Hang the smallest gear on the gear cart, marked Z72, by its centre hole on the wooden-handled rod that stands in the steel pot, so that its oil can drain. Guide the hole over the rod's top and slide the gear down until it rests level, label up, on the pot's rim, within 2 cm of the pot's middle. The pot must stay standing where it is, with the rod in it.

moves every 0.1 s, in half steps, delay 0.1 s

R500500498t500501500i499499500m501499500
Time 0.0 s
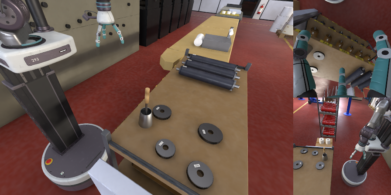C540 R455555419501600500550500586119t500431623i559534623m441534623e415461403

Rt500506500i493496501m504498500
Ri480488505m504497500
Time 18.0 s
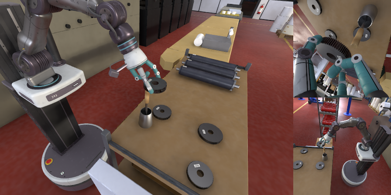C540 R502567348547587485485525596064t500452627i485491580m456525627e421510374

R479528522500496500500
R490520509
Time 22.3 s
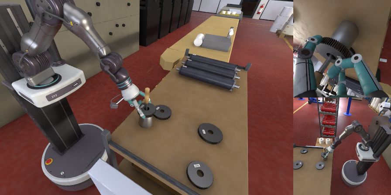C540 R497606353548587486482525595064t500452627i485491580m456525627e430517373

hold
Rt500495501m494504500
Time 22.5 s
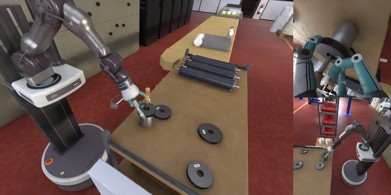C540 R497606353548587486482525595064t500452627i485491580m456525627e430517373

Rt500493501m497502501
Rt500496502m499501502
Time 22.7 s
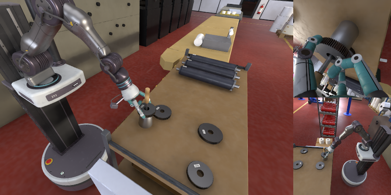C540 R497606354548587486482525595065t500451627i485491580m455526627e430517373

R498502499t500495500m495503500
Rt500492498m489507496
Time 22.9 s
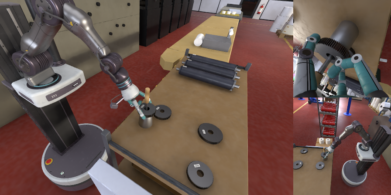C540 R497606354548587486482525595071t500446628i485491580m452528628e430517373

Rt500489496
Rt500490496m493504496
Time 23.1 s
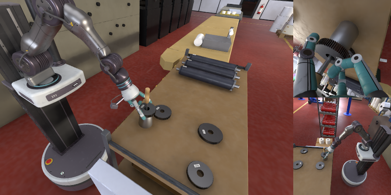C540 R497606354548587486482525595076t500443628i485491580m448530627e430518373

Rt500493497
hold
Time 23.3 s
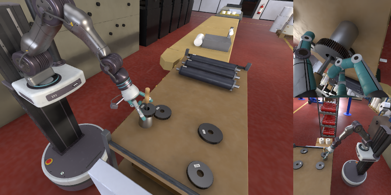C540 R497606354548587486482525595085t500436625i485491580m442533625e430518373

Rt500498499m499501499
hold
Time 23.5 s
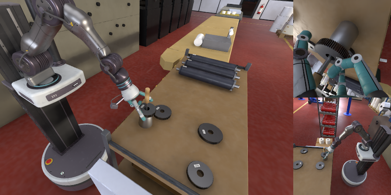C540 R497606354548587486482525595089t500432623i485491580m441534623e430518373

hold
R488484501501500506500
R478468504503500512500
R469452506504500516500
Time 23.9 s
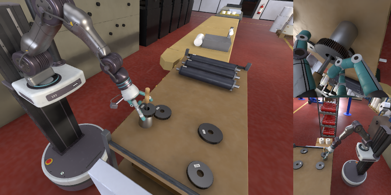C540 R497605354547587486482524595089t500432623i485491580m441534623e429517374

R465446507505500519500
R465448507505500519500
